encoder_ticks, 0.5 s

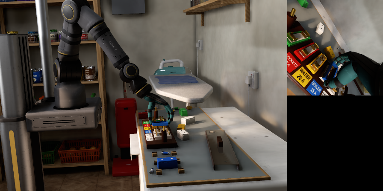R joints 66 22 32 129 -58 -5 17, 419 -199 66, 0 -17 -98, 100 0 0, 52, tips 13 7 105, 20 71 105, 6 72 105. Torso joints 589. Base. Camera 304 -1425 399, 5 98 -18, 100 -6 -4
2796,2293,2415,3518,1385,1990,2245,52,13,7,105,20,71,105,6,72,105,589,0,0,2048

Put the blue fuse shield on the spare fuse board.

2701,2306,2313,3516,1451,1953,2189,37,15,34,100,19,57,103,5,59,103,589,0,0,2048
